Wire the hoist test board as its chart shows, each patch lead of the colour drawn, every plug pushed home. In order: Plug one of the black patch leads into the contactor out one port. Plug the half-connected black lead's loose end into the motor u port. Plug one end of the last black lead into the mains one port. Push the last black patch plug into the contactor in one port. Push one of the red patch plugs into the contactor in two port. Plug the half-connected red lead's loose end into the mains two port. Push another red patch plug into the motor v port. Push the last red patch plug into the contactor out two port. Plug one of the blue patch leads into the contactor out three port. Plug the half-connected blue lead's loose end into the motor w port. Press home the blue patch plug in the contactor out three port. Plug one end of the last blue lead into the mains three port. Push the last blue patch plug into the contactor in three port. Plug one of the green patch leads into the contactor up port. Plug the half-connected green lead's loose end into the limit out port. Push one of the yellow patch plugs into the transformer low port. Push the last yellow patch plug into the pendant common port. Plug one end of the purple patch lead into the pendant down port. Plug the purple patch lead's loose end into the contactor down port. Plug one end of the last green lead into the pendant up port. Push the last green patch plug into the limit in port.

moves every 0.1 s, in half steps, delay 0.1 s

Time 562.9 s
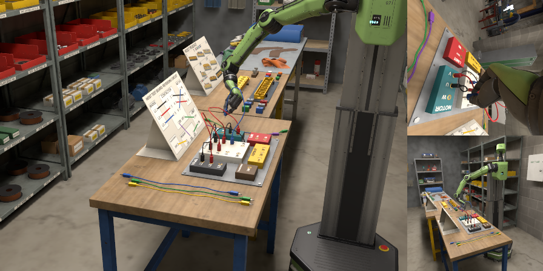C524 R529691752450577460565502424000t515536624i517556625m507545563r490544556e578596782

R492538494503522502500
R496536495502520501500i501490497
R500532497500518500500
R502524497500514500500
R502518497500510500500
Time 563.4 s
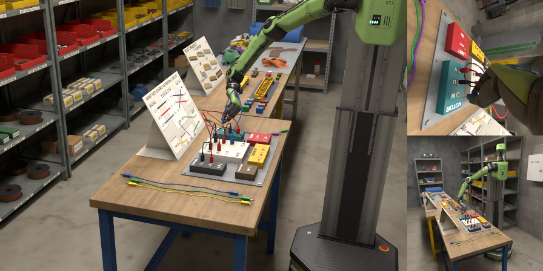C524 R527700752443577470550504413000t515536624i516556626m507545563r490544556e582603781

R501510498i502489496
hold
hold
hold
hold
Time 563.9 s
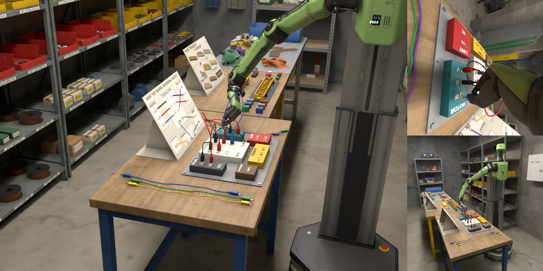C524 R527702751442577472547504412000t515536625i516556625m507545563r490544556e583604781

hold
hold
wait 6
R500500500500502500500
R500500500500502497500
R501500498500502497500
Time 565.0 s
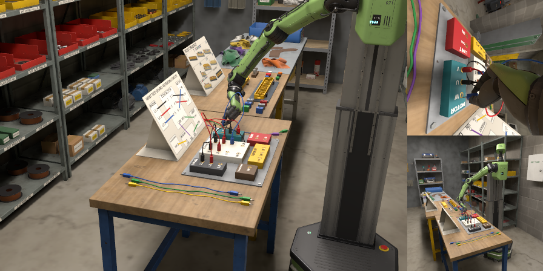C524 R527702751442577473546503412000t515536625i516557626m507545563r490544556e583604781

R501500498500502497500
R500500500500502497500
R500500500500502497500
R500498500500504497500
R498500499500504497500
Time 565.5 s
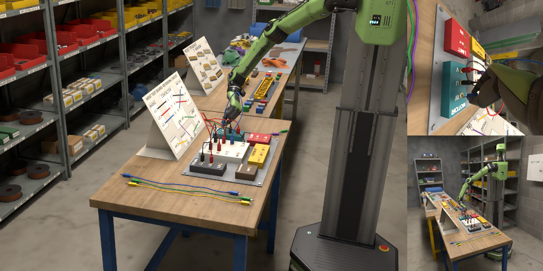C524 R527702751444578474545502410000t515535625i516557626m507545563r490544556e583604781

R498500499498504496500
R501500498499504494500
R501498498499504494500
R500498500499504494500
R500500500498504496500
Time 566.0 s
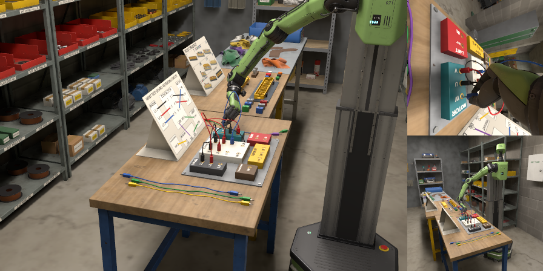C524 R527702751446580475541499409001t515535625i516557626m507545563r490544556e583604780

R500500500501504496500
R501500498499504494500
R498498499499504494500
R498500499499506494500
hold
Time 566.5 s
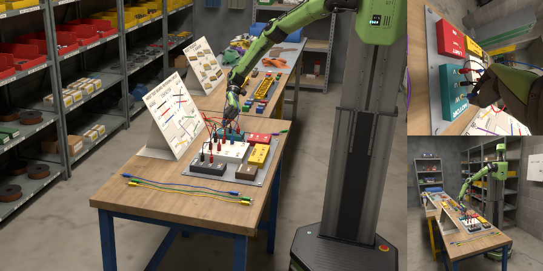C524 R527702751449583477537497407002t515534625i516557626m507545563r490544556e582604780

R501500498500504497500
R501500498498504496500
R501498498498504496500
R500498500500504497500
R500500500500502497500
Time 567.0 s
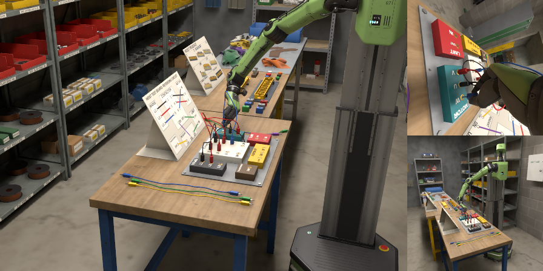C524 R527702751451584478534495406002t515534625i516557626m507545563r490544556e582604780

R500500500500502497500
hold
R500500500501502498500
hold
hold
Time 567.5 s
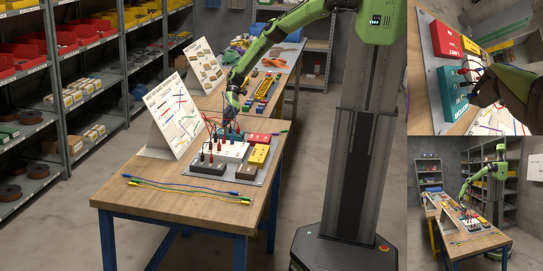C524 R527702751452585479532495406002t515534625i516557626m507545563r490544556e582603780

R500498497498500499500
hold
hold
hold
hold
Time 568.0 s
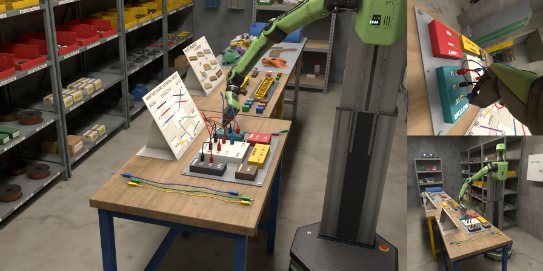C524 R527702751452585478532494406002t515534625i516557626m507545563r490544556e582604780

hold
hold
hold
hold
hold
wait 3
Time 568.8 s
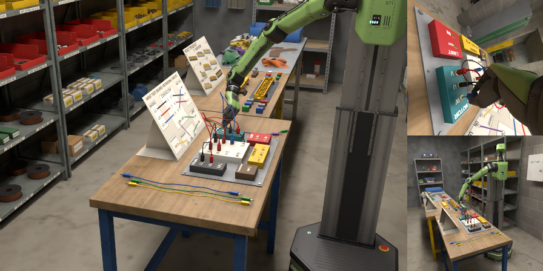C524 R527702751452585478532494406002t515534625i516557626m507545563r490544556e582604780

hold
R500500500503500500500
hold
R500498500
hold
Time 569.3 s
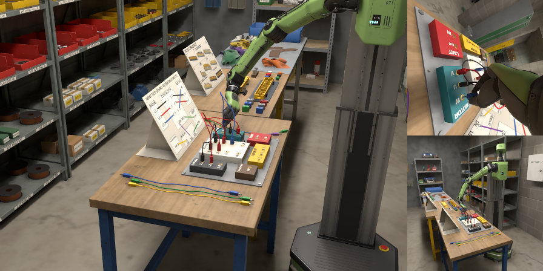C524 R527702751452585479532495405002t515534625i516557626m507545563r490544556e582603780

R500498500503500500500
hold
hold
R500500500503500500500
hold
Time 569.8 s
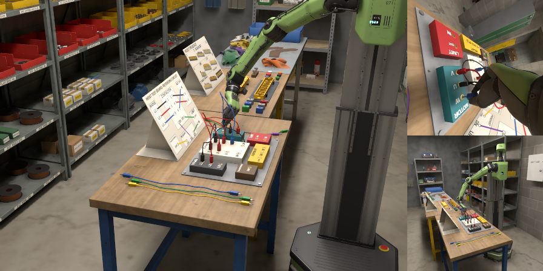C524 R527702751452586480532496405002t515534625i516557626m507545563r490544556e581602781

hold
R500500500503500500500
hold
R501500498503500500500
R501500498
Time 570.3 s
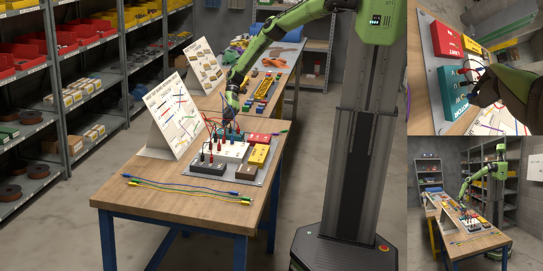C524 R527702751453586482532498405002t515534625i516557626m507545563r490544556e581601781

R500498500503500500500
hold
R500500500503500500500
R501500498
hold
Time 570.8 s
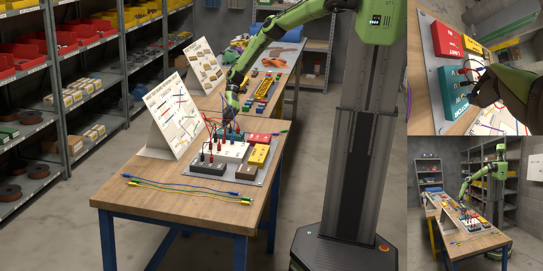C524 R527702751453587484532500405002t515534625i516557626m507545563r490544556e580600781

R500500500503500500500
hold
hold
R501498498
hold
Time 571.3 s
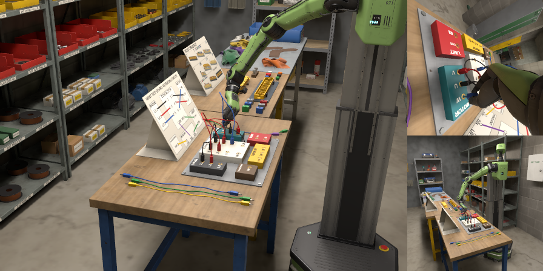C524 R527702751453587485532502405002t515534625i516557626m507545563r490544556e580599782

hold
R500500500502500501500
hold
hold
hold
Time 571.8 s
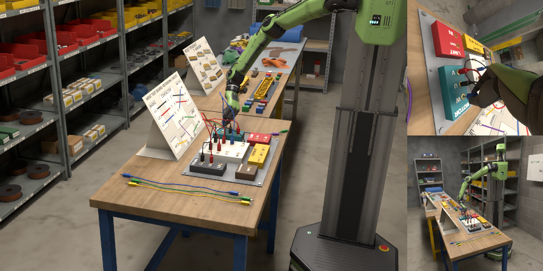C524 R527702751453587486532502405002t515534625i516557626m507545563r490544556e580599782

hold
hold
hold
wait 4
R500502497497502500500
R499504494496504499500
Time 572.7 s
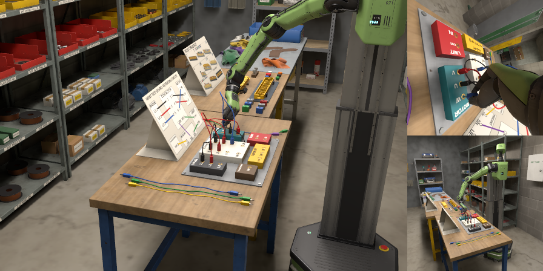C524 R527702751453587486532502405002t515534625i516557626m507545563r490544556e580599782

R499506494497506500500
R499506494
R498504496500504500500
R498504496500504500500
R498504496500504500500
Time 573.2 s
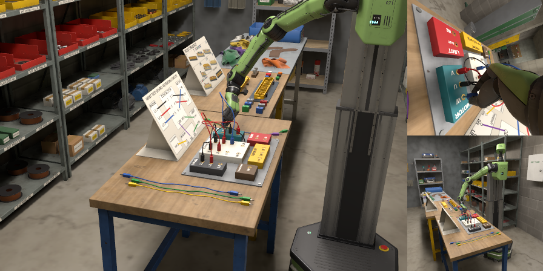C524 R527703750452587486529500404002t515534625i516557626m507545563r490544556e581601781

R498504496500504500500
R498504496t501514495i502487495
R498504499500502500500
R500504500500502500500i502487496
R502504501
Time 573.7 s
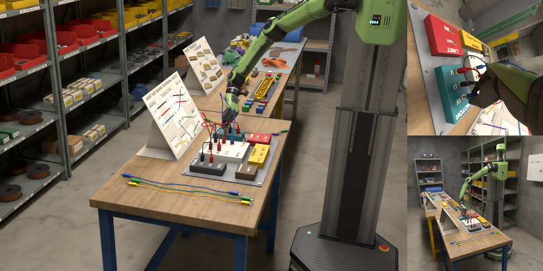C524 R527704749452587487526500403002t515534625i516557625m507545563r490544556e581602781

hold
R500502500
Rt502516495i503484494
R500502500t502519494i503482493
Rt501516495i502484494
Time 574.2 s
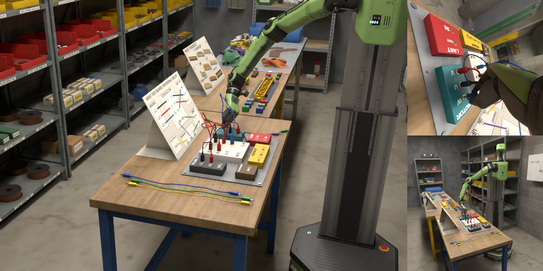C524 R527705749452587487526500403001t515535625i516557626m507545563r490544556e582603781

Rt502519494i503482493
Rt502517495i503485494
Rt501514495i502487495
Rt502516495i502485495
Rt502517494i502484494
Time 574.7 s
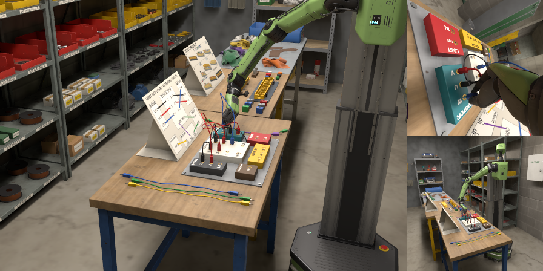C524 R527705749452587487526500403002t515534625i516557626m507545563r490544556e582603781

Rt501515495i502486495
Rt501515495
R498502499502502501500t502517494i503484494
R498506499503506500500t502518494
R498508499503508500500i503483494
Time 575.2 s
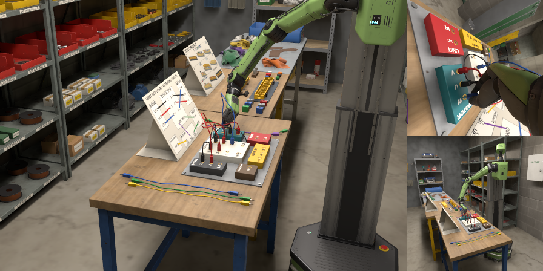C524 R527705749452587488525500403001t515534625i516557626m507545563r490544556e582603781

R500508500t502521493i503480492
R500508500500504500500t503524491i504477490
R500510500500504500500t504527489i505474488
R500510503501504498500t505530487i506471485
R500510503t506532485i506468483
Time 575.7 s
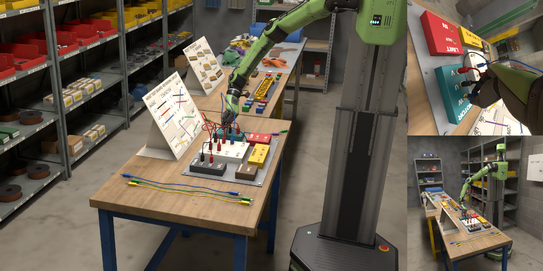C524 R527706749452587490521501402000t512536624i516557626m507545563r490544556e582604780

R500508503t508533484i507467482
hold
Rt509533485
hold
hold
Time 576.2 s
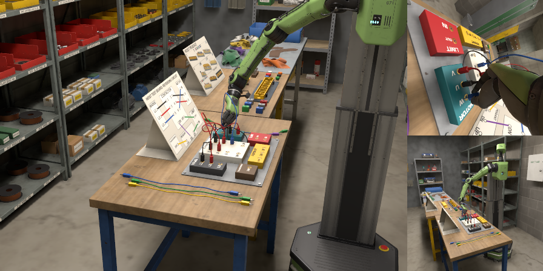C524 R527706749452587491520501402000t510536624i516557626m507545563r490544556e582604780

hold
hold
hold
hold
hold
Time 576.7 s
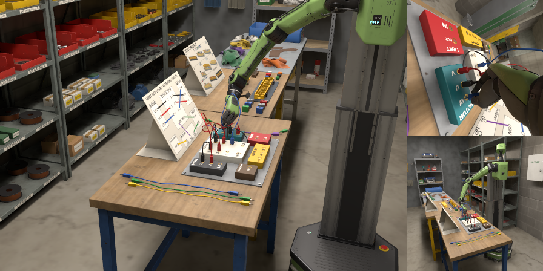C524 R527706749452587491520501402000t510536624i516557626m507545563r490544556e582604780

R498500506502498501500
R497496508502496501500t509531486i506469484
R498496506500496500500
Rt508530487i506470485
R500500497500502500500t507523492i504477490
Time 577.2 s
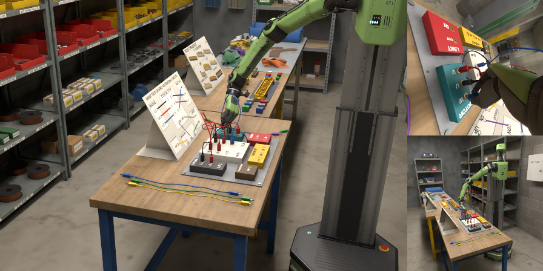C524 R526706750452587490522501403000t510536624i516557626m507545563r490544556e582603781

R500502497t506515496i502485495m500501499r500500499
R501504498502502501500
R502506501
R502506504t506519494i503482493m500500501
R504506505t507522492i504479491r500500501
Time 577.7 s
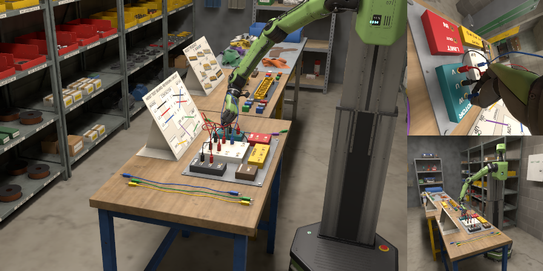C524 R526706750452587491521501402001t510535625i516557626m507546562r490544555e582604780

R502506504500502500500t507524491i504476490
R500508503500504500500t508526490i505474488
Rt508528489i505472487
Rt508529488i504470486
Rt509529488
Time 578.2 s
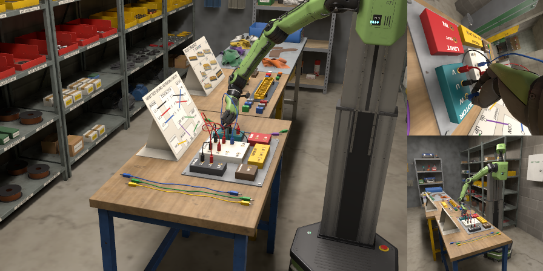C524 R526707750452587491520501402000t508537624i517557626m507546563r490544556e582604780

hold
hold
hold
hold
hold
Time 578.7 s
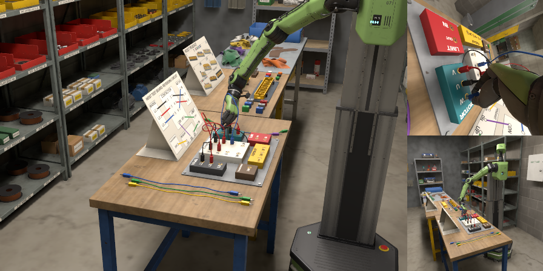C524 R526707749452587491520501402000t508537624i517557627m507546563r490544556e582604780

hold
hold
R504500505500496500500
R507496508500494500500
R505496506500494500500
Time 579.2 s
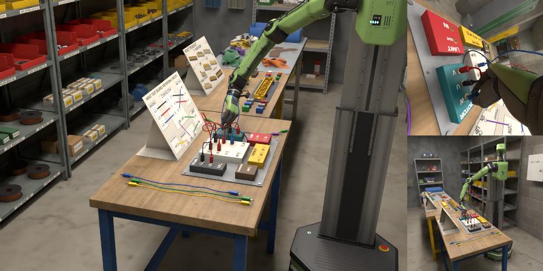C524 R527706750452587490522501402000t508537624i517557626m507546563r490544556e582604781

hold
R501500498502500501500
R500502497502504501500t509526490i504474488
R501504498t509523492i504477490
R503504502t508516496i502484494m500500499r500500499
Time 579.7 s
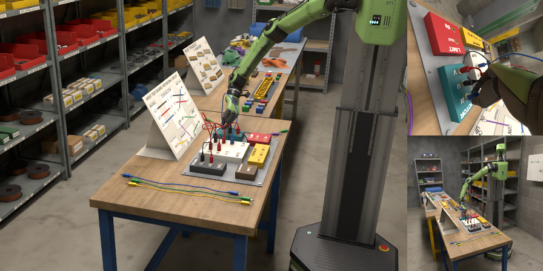C524 R527706750452587490522501402000t508536624i516556626m507546563r490544556e582604781

R505504504t508517495i503483494
Rt509520493i504480492
R503506502500502500500t509523492i504477491
R500508503500504500500t509525491i502475489m500500501r500500501
Rt508527489i499474487
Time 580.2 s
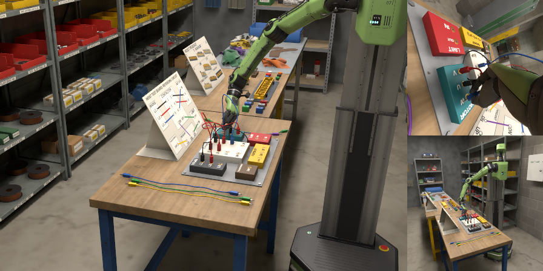C524 R527707750452587490521501402000t507537624i517556627m507546562r490544555e583604780

Rt511529488i505470485
Rt512530488i506470485
hold
hold
hold
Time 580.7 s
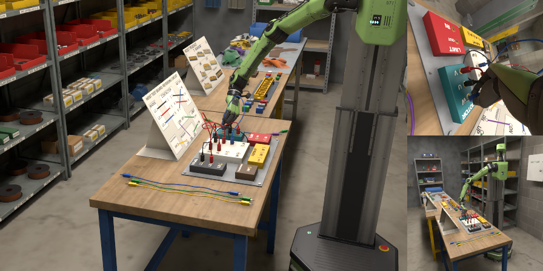C524 R527707750452587491520501402000t505537624i516555626m507546563r490544556e583604780

R501502498t513532486i506469483
R501500496502498501500t513534485i506467482
R500504497502500501500
R501508498502502501500i506468482
R503508502500504500500
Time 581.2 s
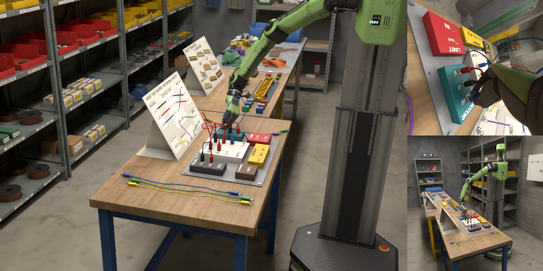C524 R527707750452587491520501402000t502537623i517552625m507546563r490544556e583604781

R505510504500504500500
R502510504502504501500
R500510503t521523490i503485490
Rt510512494i500498499
R502502501
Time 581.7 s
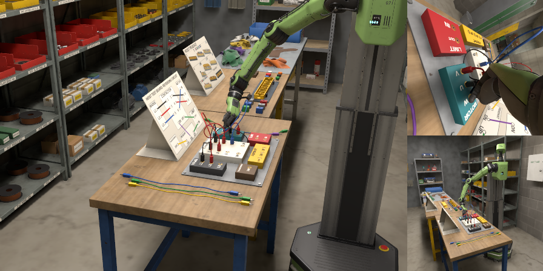C524 R528709750452587492518501402000t508557616i521529614m507547563r490544556e584605780

Rt509511495
Ri501496498
R500500500m500498500
hold
Ri501496497
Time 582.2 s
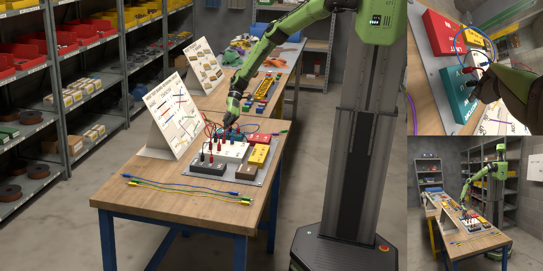C524 R528709750452587492518501402000t510557616i521530615m507547563r490544556e584605780

hold
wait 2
R500498500
R500498500500498500500t504477508i495530512m500498508r500498507
Rt504474508i494541511m500497509
Ri494539509r500499507
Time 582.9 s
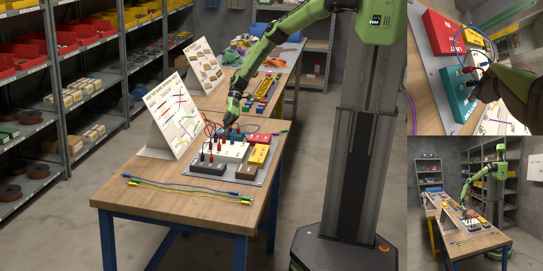C524 R528709750452587492518501402000t509552619i519537619m507545567r490542559e584605780

Rt504478505i495539506m500499506r500499505
Rt504487502i495536502m500500502
Rt502494500i496531501m500500502r500499502
R504502475t502498500i497525500
hold
